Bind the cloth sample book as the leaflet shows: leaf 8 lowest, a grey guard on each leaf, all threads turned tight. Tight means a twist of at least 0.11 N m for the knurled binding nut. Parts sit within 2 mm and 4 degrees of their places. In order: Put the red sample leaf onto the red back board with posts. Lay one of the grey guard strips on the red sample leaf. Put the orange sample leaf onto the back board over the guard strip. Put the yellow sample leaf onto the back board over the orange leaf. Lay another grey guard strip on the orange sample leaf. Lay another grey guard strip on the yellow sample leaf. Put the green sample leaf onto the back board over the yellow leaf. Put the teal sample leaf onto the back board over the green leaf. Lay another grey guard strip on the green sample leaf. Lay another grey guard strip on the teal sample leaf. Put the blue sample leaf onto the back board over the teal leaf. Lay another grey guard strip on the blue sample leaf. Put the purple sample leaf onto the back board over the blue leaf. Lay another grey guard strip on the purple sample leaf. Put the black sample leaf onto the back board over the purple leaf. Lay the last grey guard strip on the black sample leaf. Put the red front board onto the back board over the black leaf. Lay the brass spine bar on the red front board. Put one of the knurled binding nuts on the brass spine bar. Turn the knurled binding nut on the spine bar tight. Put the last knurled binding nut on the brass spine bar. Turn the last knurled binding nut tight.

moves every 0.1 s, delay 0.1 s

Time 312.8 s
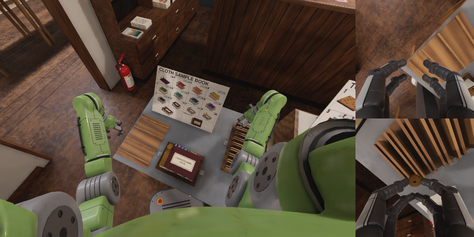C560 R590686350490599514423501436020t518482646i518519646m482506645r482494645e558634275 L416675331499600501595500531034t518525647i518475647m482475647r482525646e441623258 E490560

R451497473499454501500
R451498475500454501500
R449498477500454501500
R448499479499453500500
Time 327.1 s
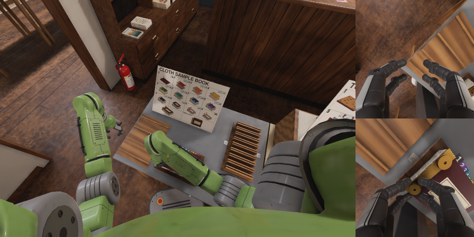C560 R480693299500600500582500557012t519486647i518514646m482514647r482485647e544632255 L416675331500600501595500531034t518525647i518475647m482475647r482525646e441623258 E490560

R501499499500441500500
R501500499500441500500
R501500499500445500500
R500499499500464500500
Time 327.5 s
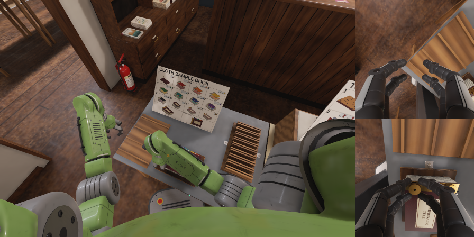C560 R481693299500600500515500599012t519486647i518514646m482514647r482485647e544630255 L416675331500600501595500531034t518525647i518475647m482475647r482525646e441623258 E490560

R501499499500485500500
hold
hold
R500500499500501500500t500503500i500497500m500497500r500503500
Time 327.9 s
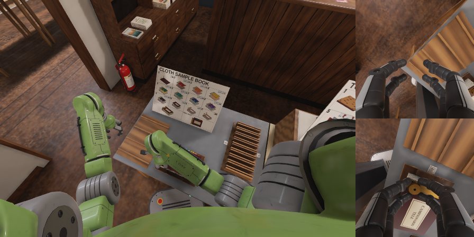C560 R481693299500600500502500600012t519486647i518514646m482514647r482485647e544630255 L416675331500600501595500531034t518525647i518475647m482475647r482525646e441623258 E490560

R500501499500502500500t500506500i500495500m500495500r500506500
R500501499500504500500m500495500
R501500500500505500500t500506500i500495500m500495500r500506500
R501499500501506500500t500505500i500495500m500495500r500506500
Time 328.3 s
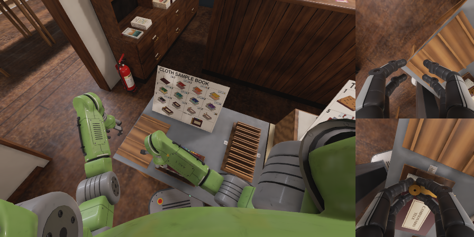C560 R481693299500600500507500600001t519492647i518510647m482510647r482491647e544630255 L416675331500600501595500531034t518525647i518475647m482475647r482525646e441623258 E490560

R501499499501510500500i500495500m500495500
R500499499500529500500t500504498i500496498m500496498r500505497e500495500 Le500501500
R500500499500549501500t499509496i500488495m500488495r500513494
R501500500500560500500t499514493i500482491m500481491r500519490
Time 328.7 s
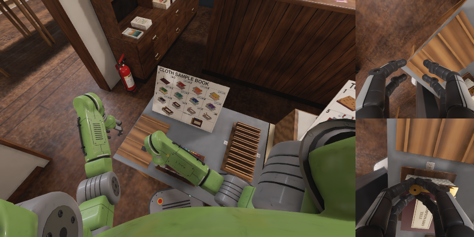C560 R480694299500600500544500590000t519495647i518507647m482507647r482495646e544630255 L416675331500600501595500531034t518525647i518475647m482475647r482525646e441624258 E490560

R501499499500563500500t500515492i500479489m500479489r500521489
R500499499500564500500
R500499499500563500500
R501499499500563500500
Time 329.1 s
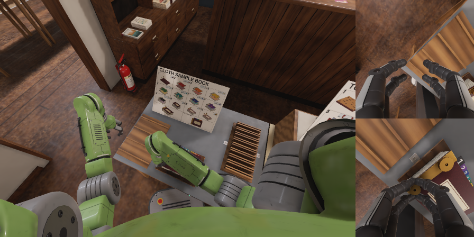C560 R481694299500600500597500522000t519496646i518506646m482504646r482498645e544633255 L416675331500600501595500531034t518525647i518475647m482475647r482525646e441624258 E490560

R501499500501563500500
R501499499501563500500
R501499499500563500500
R501499499500563500500
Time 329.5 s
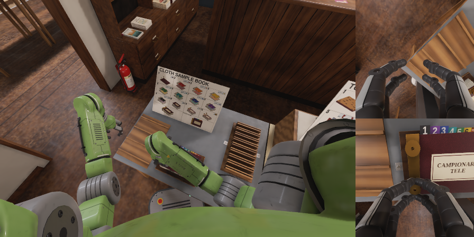C560 R481694299500600500579500438000t519496646i518506646m482504646r482497646e544635255 L416675331500600501595500531034t518525647i518475647m482475647r482525646e441624258 E490560

R501499499500563500500
R501499499500563500500
R501499499500563500500
R501499499500563500500
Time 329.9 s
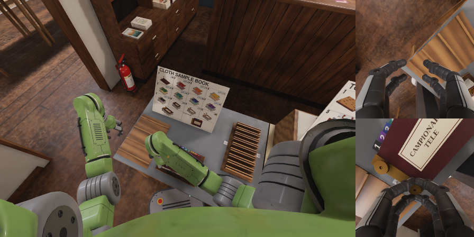C560 R481694299500600500502500400000t519496646i518506646m482504646r482498645e544637255 L416675331500600501595500531034t518525647i518475647m482475647r482525646e441624258 E490560

R501499499500563500500
R500499499500563500500
R500499499500563500500
R501499499500563500500
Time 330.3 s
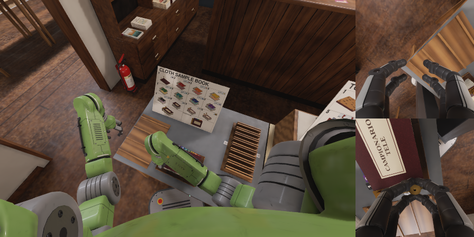C560 R480694299500600500423500436000t519496646i518506646m482504646r482498645e543639255 L416675331500600501595500531034t518525647i518475647m482475647r482525646e441624258 E490560

R501499499500563501500
R500499499500563501500t499514493
R500499499500563500500
R500499499500563500500
